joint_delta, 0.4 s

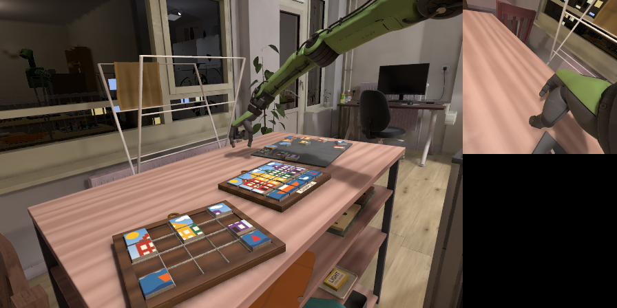R joints -54 71 31 35 126, 97 -784 65, 13 16 -98, 54 -84 -7, 34, tips 15 13 124, 15 81 126, 6 44 74, -10 40 66. Torso joints 811. Base. Camera 802 -13 335, -62 -73 -29, -76 65 -5

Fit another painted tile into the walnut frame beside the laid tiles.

R501498497502498501t500500500i500501500m499500500r500500500 B500500418
